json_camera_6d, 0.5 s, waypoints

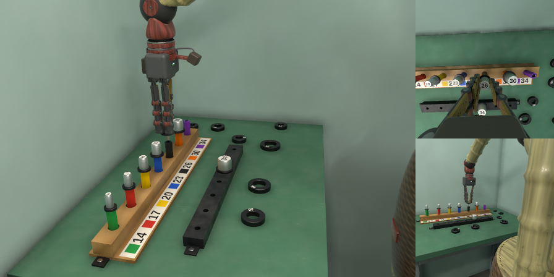R -102 -38 945, 2 92 40, 25 -39 88, 24. Camera 1268, -3 -92 -40
{"arm": {"position": [-0.102, -0.038, 0.945], "rotation": [-0.967, -0.082, 0.241, 0.254, -0.393, 0.884], "gripper": 0.024}}

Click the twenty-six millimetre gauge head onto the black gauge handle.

{"arm": {"position": [-0.101, -0.009, 0.958], "rotation": [-0.967, -0.087, 0.239, 0.254, -0.390, 0.885], "gripper": 0.014}}
